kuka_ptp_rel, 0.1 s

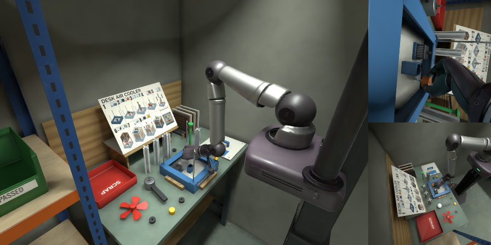R joints 13 80 7 112 -8 -70 -69, 516 -42 60, 54 -51 -67, 71 70 4, 13, tips 15 26 124, 16 64 125, 7 44 66, -10 42 59, -21 41 53. Torso joints 921. Base. Camera -15 675 735, 55 -70 -46, -78 -62 1

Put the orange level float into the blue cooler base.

PTP_REL {A1 0.17, A2 1.10, A3 0.06, A4 -0.93, A5 -0.22, A6 -0.12, A7 -0.17}
GRIP(0.0)
